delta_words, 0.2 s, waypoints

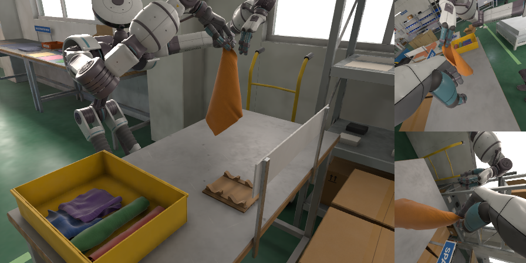R 128 173 1202, 55 75 -37, 55 0 83, 0, tips 21 49 153, 32 61 155, 6 60 153. L 232 222 1428, -13 99 5, 40 0 92, 32, tips 21 -32 153, 30 -84 154, 6 -85 154. Base. Camera 1465, 0 42 91, 100 -1 0

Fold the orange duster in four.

R up 1 tipaway 0t504528488i497481491m501493496 L right 0 tipaway 0 open 1t500501500i500500500m500500500 B500500500
